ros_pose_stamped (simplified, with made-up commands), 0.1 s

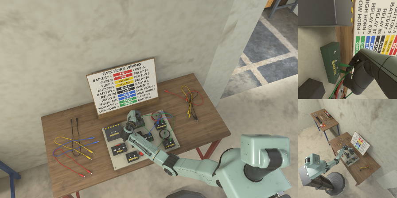R 717 173 69, 14 -78 -61, 99 16 1, 0, tips 22 46 128, 24 68 132, 8 54 75, -14 51 68. Base. Camera -84 447 1574, 52 -21 -83, -33 -94 3
pose: {position: {x: 0.7169, y: 0.1725, z: 0.0686}, orientation: {x: 0.581, y: 0.682, z: -0.283, w: 0.342}}
gripper: {position: 0.0000}
thumb: {thumb_x: 0.0216, thumb_y: 0.0458, thumb_z: 0.1283}
index: {index_x: 0.0243, index_y: 0.0676, index_z: 0.1318}
middle: {middle_x: 0.0080, middle_y: 0.0540, middle_z: 0.0755}
ring: {ring_x: -0.0135, ring_y: 0.0512, ring_z: 0.0677}
base: {forward: 0.0000, left: 0.0000, turn_left: 0.000}

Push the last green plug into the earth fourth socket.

pose: {position: {x: 0.7153, y: 0.1698, z: 0.0545}, orientation: {x: 0.579, y: 0.684, z: -0.287, w: 0.338}}
gripper: {position: 0.0001}
thumb: {thumb_x: 0.0265, thumb_y: 0.0672, thumb_z: 0.1140}
index: {index_x: 0.0300, index_y: 0.0443, index_z: 0.1155}
middle: {middle_x: 0.0080, middle_y: 0.0533, middle_z: 0.0759}
ring: {ring_x: -0.0135, ring_y: 0.0505, ring_z: 0.0681}
base: {forward: 0.0001, left: 0.0000, turn_left: 0.000}
